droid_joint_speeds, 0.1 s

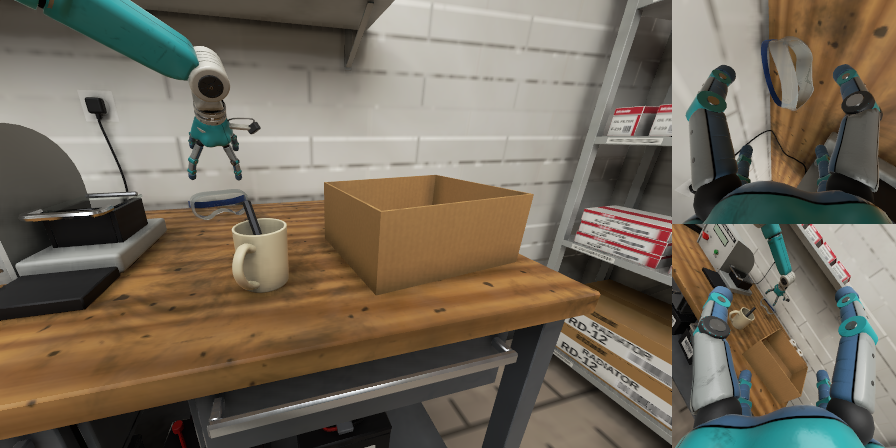R joints 36 35 0 144 85 -63 92, 322 -85 355, 24 97 -7, 97 -24 6, 126, tips 0 -73 123, 72 0 123, 0 72 123, -72 0 123. L joints 100 80 -118 77 72 -58 125, 559 638 166, 34 56 -76, 22 -83 -51, 126, tips 0 70 123, 69 0 123, 0 -69 123, -69 0 123. Torso joints 491. Camera 156 48 227, 81 49 -33, 52 -86 0

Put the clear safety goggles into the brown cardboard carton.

[0.00, 0.00, 0.00, 0.00, -0.01, 0.00, 0.01, 0.00, 0.000, 0.000, 0.000, 0.000, 0.000, 0.000, 0.000, 0.000, 0.000, 0.000, 0.000, 0.000, -0.45, -0.20, 0.16, -0.67, 0.36, 0.44, 0.01, 0.00, 0.000, 0.000, 0.000, 0.000, 0.000, 0.000, 0.000, 0.000, 0.000, 0.000, 0.000, 0.000, 0.000]
